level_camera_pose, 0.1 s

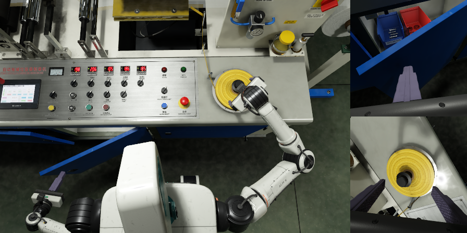R 270 1017 361, 8 91 40, -66 35 -67, 115. L -572 1321 32, 11 64 76, 99 0 -14, 0. Camera 1984, -1 97 24, 100 1 0
R568754340508591540434535433115 L357830258511564576599500486000

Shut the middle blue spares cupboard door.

R567754340 L354830264512564576599500485000
